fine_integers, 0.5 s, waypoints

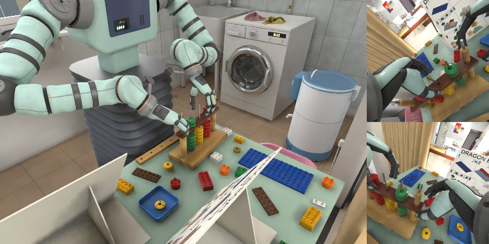R 403 -117 879, -2 50 -87, 100 5 0, 44, tips 12 11 104, 20 67 105, 5 68 105. L 398 2 889, -2 -13 -99, -100 -5 3, 44, tips 13 -11 104, 20 -67 105, 6 -68 105. Base. Camera 832 -581 1320, -55 63 -55, 76 65 -3
40279,-11745,87916,-18805,-19697,-5041,4416,1238,1072,10441,1983,6723,10533,530,6773,10525,39831,208,88884,21996,-20828,1081,4370,1263,-1114,10441,2003,-6733,10536,590,-6755,10522,0,0,0

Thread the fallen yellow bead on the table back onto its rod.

40697,-15326,84916,-19625,-21972,-2814,4488,1251,975,10436,1981,6742,10535,526,6778,10521,40175,4436,95884,22164,-20814,949,4380,1265,-1123,10442,2001,-6750,10536,587,-6761,10518,7,6,-1
